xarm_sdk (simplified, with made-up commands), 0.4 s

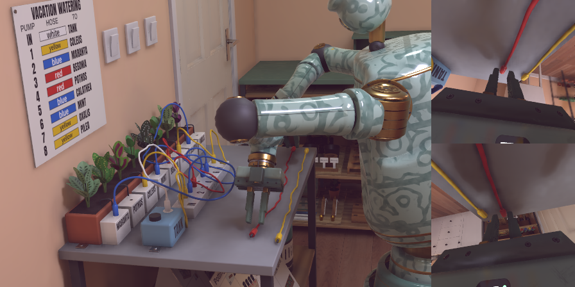R 398 -357 33, -1 -61 -79, 100 0 -1, 19. L 398 241 33, 3 61 -79, -100 4 0, 19. Base. Camera 106 1557 632, 26 -92 -29, -96 -26 -6
right.set_servo_cartesian([397.8, -356.9, 32.7, -179.3, 37.9, 90.6])
right.set_gripper_position(150)
left.set_servo_cartesian([398.5, 240.6, 33.1, -179.8, 37.6, -92.3])
left.set_gripper_position(150)
base.move(0.0, 0.0, 0.0)

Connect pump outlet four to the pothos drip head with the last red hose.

right.set_servo_cartesian([398.9, -369.2, 16.9, -179.4, 37.8, 90.2])
left.set_servo_cartesian([398.5, 252.4, 16.8, -180.0, 38.1, -94.8])
